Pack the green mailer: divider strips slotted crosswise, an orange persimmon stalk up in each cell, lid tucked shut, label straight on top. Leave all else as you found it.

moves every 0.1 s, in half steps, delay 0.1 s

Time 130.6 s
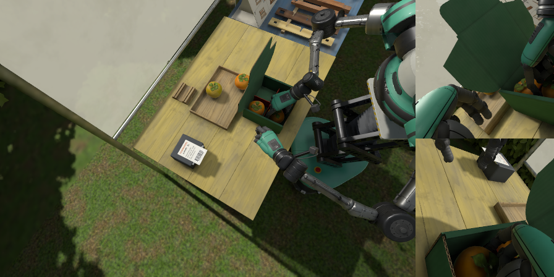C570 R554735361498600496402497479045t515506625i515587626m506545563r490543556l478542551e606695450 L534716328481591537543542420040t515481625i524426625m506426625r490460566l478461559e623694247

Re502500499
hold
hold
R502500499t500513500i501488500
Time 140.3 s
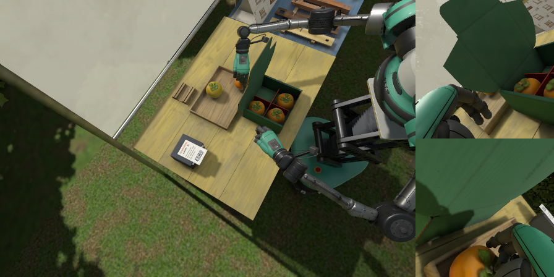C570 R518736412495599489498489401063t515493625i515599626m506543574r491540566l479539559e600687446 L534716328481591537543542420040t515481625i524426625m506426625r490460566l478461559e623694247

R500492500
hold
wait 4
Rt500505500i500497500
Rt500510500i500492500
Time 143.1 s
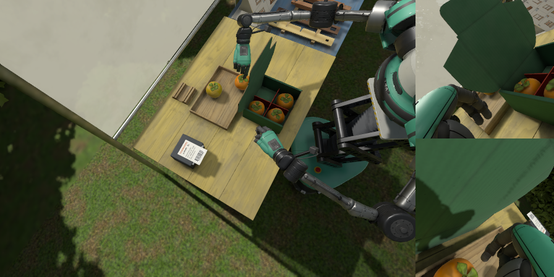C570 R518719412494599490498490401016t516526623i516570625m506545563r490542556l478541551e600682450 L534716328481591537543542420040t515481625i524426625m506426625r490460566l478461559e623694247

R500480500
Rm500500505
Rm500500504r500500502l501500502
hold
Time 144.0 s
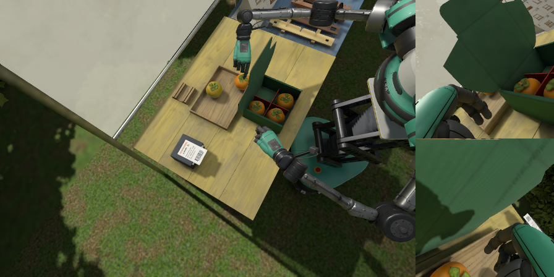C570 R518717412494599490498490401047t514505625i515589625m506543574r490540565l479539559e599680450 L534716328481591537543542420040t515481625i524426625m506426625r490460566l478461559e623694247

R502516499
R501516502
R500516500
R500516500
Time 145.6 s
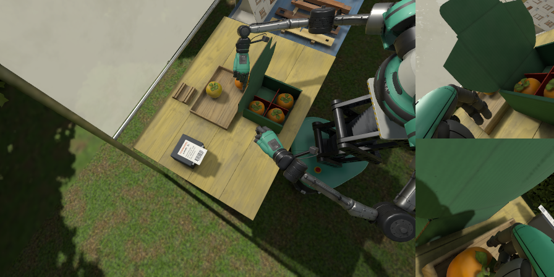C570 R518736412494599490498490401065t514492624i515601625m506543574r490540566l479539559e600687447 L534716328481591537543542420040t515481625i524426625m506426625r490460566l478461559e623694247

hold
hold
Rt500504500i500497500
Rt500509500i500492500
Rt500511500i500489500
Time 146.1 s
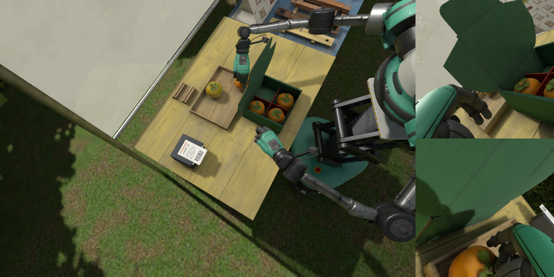C570 R518736412494599490498490401063t514493624i515600625m506543574r490540566l479539559e600687447 L534716328481591537543542420040t515481625i524426625m506426625r490460566l478461559e623694247

Rt500511500i500489500
Rt500501500i500498500
Rt500504501i500496501m500500499l500501499
Rt501511501i501490501m500500497r500500497l501501498
Rt501517501i501484501l501501497
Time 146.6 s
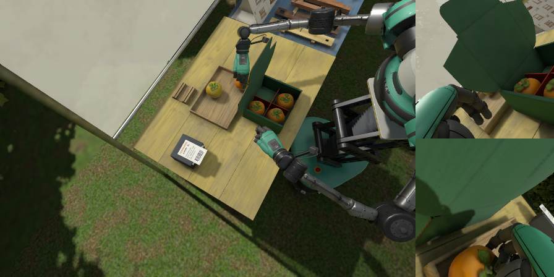C570 R518736412494599490498490401051t515501625i515591626m506543574r490540565l478539559e600687447 L534716328481591537543542420040t515481625i524426625m506426625r490460566l478461559e623694247

Rm500500497
Rt501516500i501484500m500500497r500500497l500500498
Rm500500497l500500498
Rm500500497r500500497l500500498
Rt500515500m500500497r500500497l501501498
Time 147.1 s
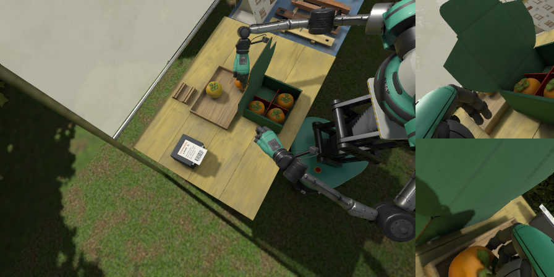C570 R518736412494599490498490401047t515504625i515589626m506543568r490540561l479540555e600687447 L534716328481591537543542420040t515481625i524426625m506426625r490460566l478461559e623694247

hold
Ri501486500m500500497r500501497l500501498
R500496500
R500492500
R500488500t501515500m500501498r499501499l500501498
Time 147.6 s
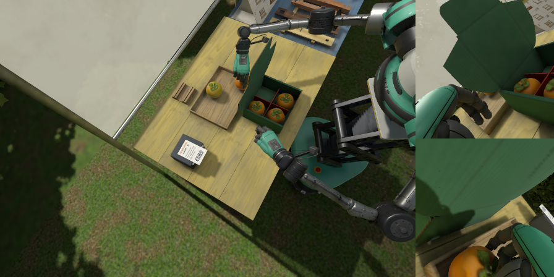C570 R518736412494599490498490401047t515504625i515588626m506544565r491541557l479541552e600687447 L534716328481591537543542420040t515481625i524426625m506426625r490460566l478461559e623694247

R500486500
R500486500
R500484500i500486499m500501499r500501499
R502472499
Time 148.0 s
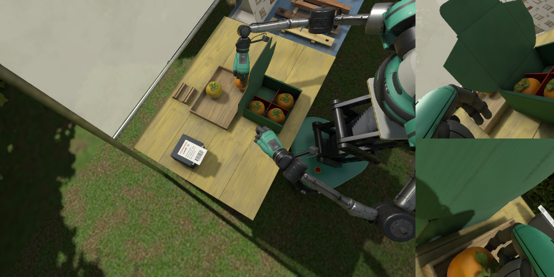C570 R518734412494599490498490401046t515505625i516587626m506545563r490542557l478542551e600687447 L534716328481591537543542420040t515481625i524426625m506426625r490460566l478461559e623694247

R502456501
R501442502t500516499r500501500
R500436500
R499438498e496474509
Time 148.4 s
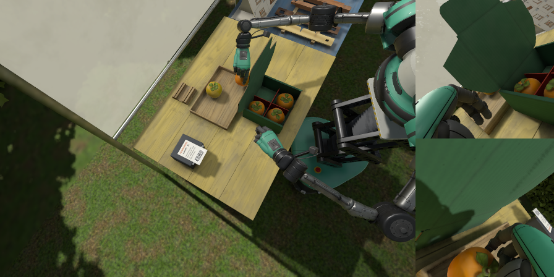C570 R518727412494599490498490401046t515505625i515587626m506545563r490543556l478542551e600684449 L534716328481591537543542420040t515481625i524426625m506426625r490460566l478461559e623694247

R502448499e496476509
R502464501i502485499
hold
R500496500
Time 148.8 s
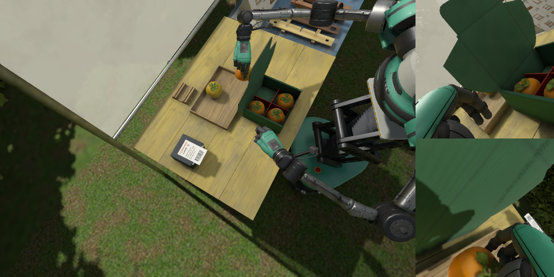C570 R518716412494599490498490401046t515506625i515587626m506545563r490543556l478542551e600680450 L534716328481591537543542420040t515481625i524426625m506426625r490460566l478461559e623694247

hold
hold
R509486510500512500500
R522472527498526499500
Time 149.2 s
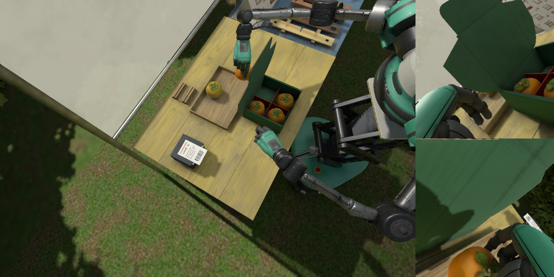C570 R518716412494599490498490401046t515505625i516587626m506545563r490543556l478542551e599680450 L534716328481591537543542420040t515481625i524426625m506426625r490460566l478461559e623694247

R531458546498540499500
R536452552498548499500
R537448554498550499500
R539448554497550497500t502516500i500486500
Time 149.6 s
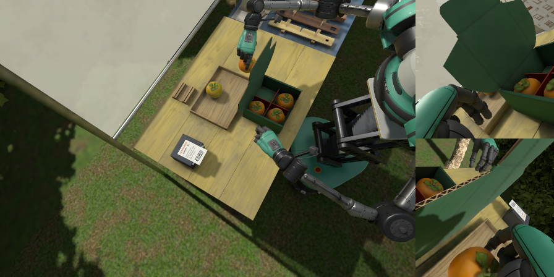C570 R525708422492599491468489406046t514505625i516587626m506545563r490543556l478542551e614681467 L534716328481591537543542420040t515481625i524426625m506426625r490460566l478461559e623694247

R538448552497552497500
R538448552497552497500e575466557
R539448554497550497500t501517499i500483499
R539448554497550497500
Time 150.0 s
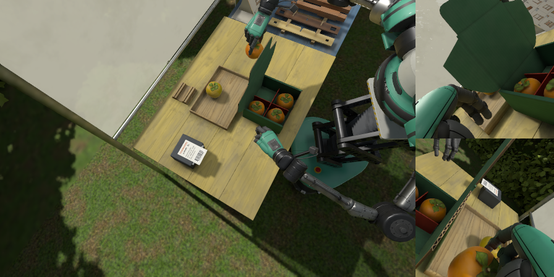C570 R531699431491599492440488421045t515506625i515588626m506545563r490543556l478542551e625677476 L534716328481591538543542420040t515481625i524426625m506426625r490460566l478461559e623694247

R548446549497548497500
R562442546498544494500
R577444527502528491500
R590454505503508487500
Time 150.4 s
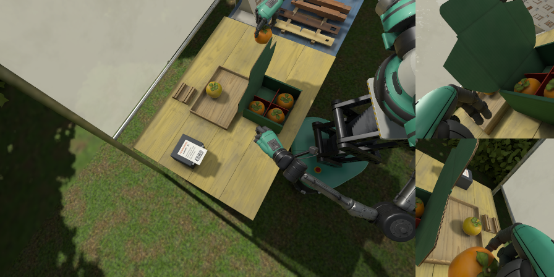C570 R542688442491599493416489447045t515506625i514587626m506545563r490543556l478542551e641668484 L534716328481591537543542420040t515481625i524426625m506426625r490460566l478461559e623694247

R596466481504490484500
R596476465506476482500
R584488443506468484500
R567500425505466488500
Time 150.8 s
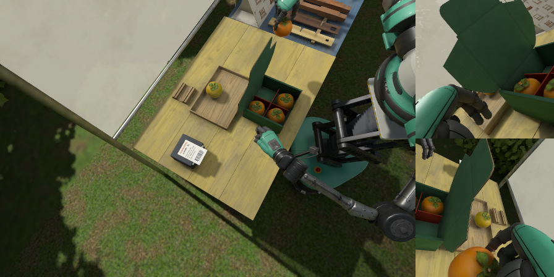C570 R564680438502600497419500442045t515506625i514587626m506545563r490543556l478542551e654659487 L534716328481591537543542420040t515481625i524426625m506426625r490460566l478461559e623694247

R536512408505474497500
R503522400505482505500
R478528398504490509500
R464532400503496512500t499517499i502483499e415544475
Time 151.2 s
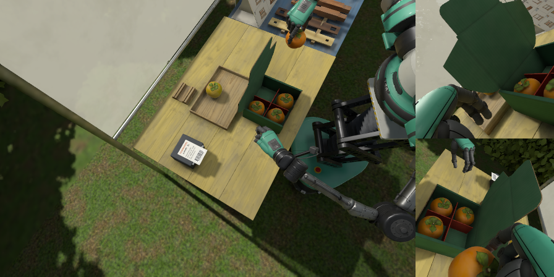C570 R570683422504600502429504430045t516506625i514587626m506545563r490543556l478542551e647663486 L534716328481591537543542420040t515481625i524426625m506426625r490460566l478461559e623694247

R460534403504498514500
R460532403504498515500
R460532403504498514500
R458534403504498514500
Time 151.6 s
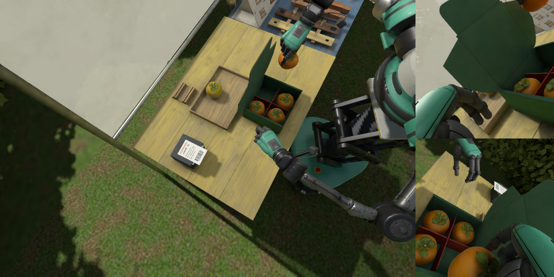C570 R561690402495600505430500429045t514506625i515587626m506545563r490543556l478542551e629673479 L534716328481591537543542420040t515481625i524426625m506426625r490460566l478461559e623694247

R459534405504498515500
R459534407504498515500
R467528420504498514500
R473522437503498510500
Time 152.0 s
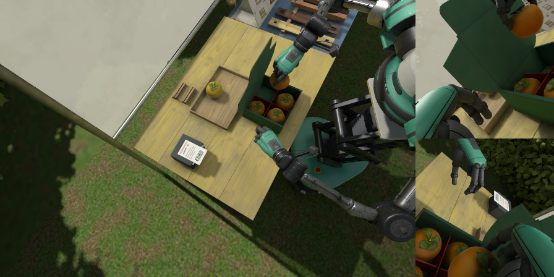C570 R552698380484598508432495427045t514506625i515587626m506545563r490543556l478542551e610681463 L534716328481591537543542420040t515481625i524426625m506426625r490460566l478461559e623694247

R484512463
R495504487499500504500
hold
hold
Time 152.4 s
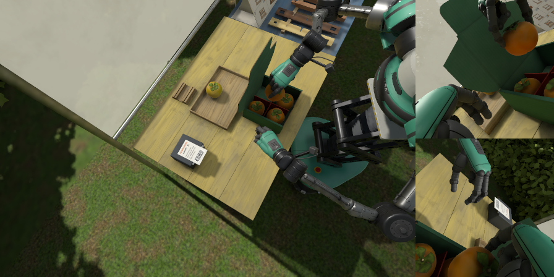C570 R548701373481598509432493427045t514506625i515587626m506545563r490543556l478542551e607683460 L534716328481591537543542420040t515481625i524426625m506426625r490460566l478461559e623694247

hold
Rt502517499
B500501499
B498505493
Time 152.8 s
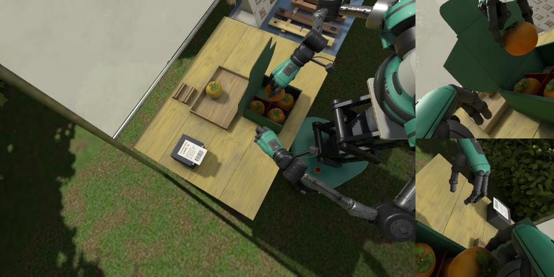C570 R549701374480598509432493427045t514506625i515587626m506545563r490543556l478542551e608683460 L534716328481591537543542420040t515481625i524426625m506426625r490460566l478461559e623694247

B494513482
R501498498 B490522470
B487530459
B485537451
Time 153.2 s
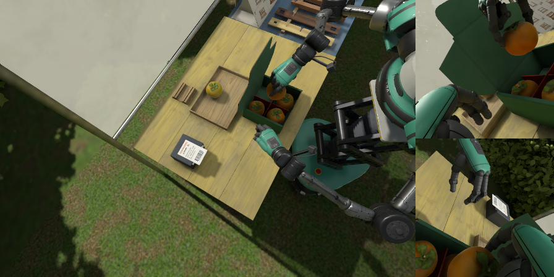C570 R551701375481598509429493430045t515506625i515587626m506545563r490543556l478542551e614683458 L534716330483591538539542418040t515481625i524426625m506426625r490460566l478461559e619694244

B484542444
B483545439
B482547436
B482548436
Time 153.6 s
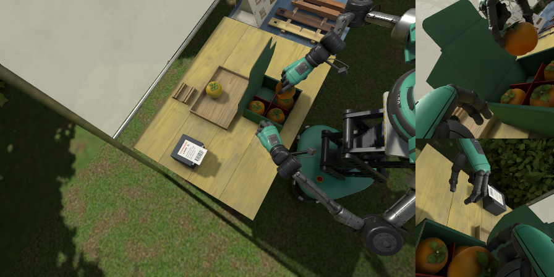C570 R561701376482598513419493442045t515506625i515587626m506545563r490543556l478542551e636683448 L537716334489591541526542413040t515481625i524426625m506426625r490460566l478461559e608694236

B482546438
B483543442
B485538449
B488532457
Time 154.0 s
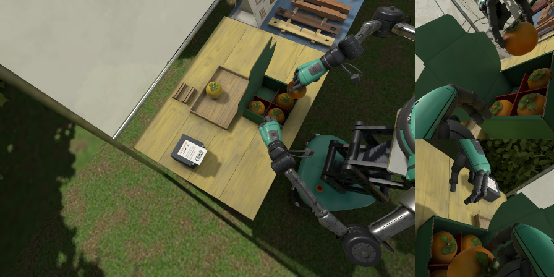C570 R572701375485598516410493458045t515506625i515587626m506545563r490543556l478542551e659683433 L541716338496591542509542410040t515481625i524426625m506426625r490460566l478461559e593694230

B490524467
B493516478
B496507489
hold
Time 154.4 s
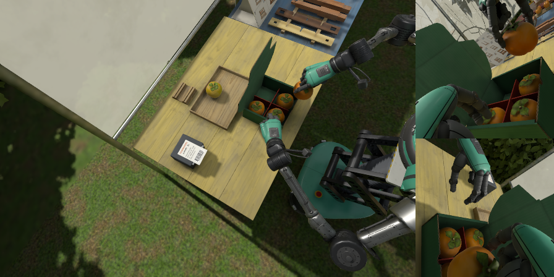C570 R578701373487598517406493467045t515506625i515587626m506545563r490543556l478542551e671683422 L543716340501591542500542409040t515481625i524426625m506426625r490460566l478461559e584694227

hold
hold
Rt499517499
hold
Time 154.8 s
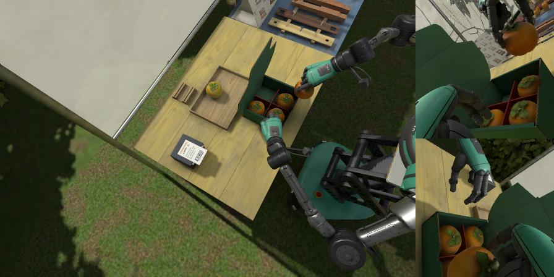C570 R578701374487598517406493468045t515506625i515587626m506545563r490543556l478542551e671683422 L544716341501591542500542409040t515481625i524426625m506426625r490460566l478461559e584694227

hold
hold
hold
R477506514
